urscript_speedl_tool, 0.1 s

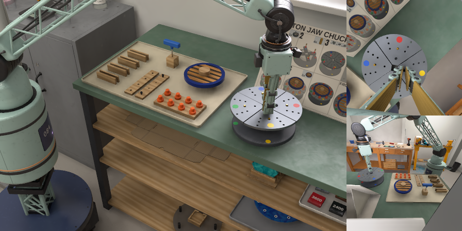R 294 905 1181, 0 100 0, 3 0 -100, 8. Base. Camera 1025, -2 62 78, 100 4 0

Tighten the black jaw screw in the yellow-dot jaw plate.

speedl(in_tool([0.000, 0.000, 0.000, 0.00, 0.00, 0.00]), a=5)
rq_move(255)
set_base([0.000, 0.000, 0.00])
